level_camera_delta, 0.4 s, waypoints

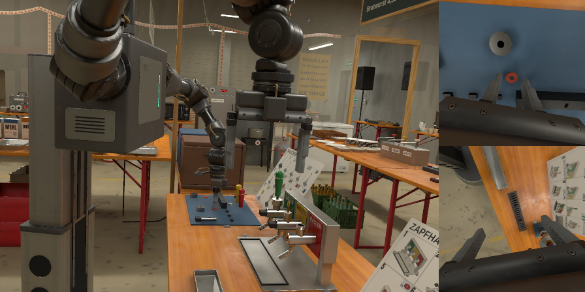R 86 117 623, 0 100 0, 100 0 8, 110. L 14 487 1559, 0 100 0, 3 0 100, 38. Base. Camera 1287, 1 15 99, 100 -7 0

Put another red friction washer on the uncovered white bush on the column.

R500500500500500500500 L500512500500500500500 B500500499
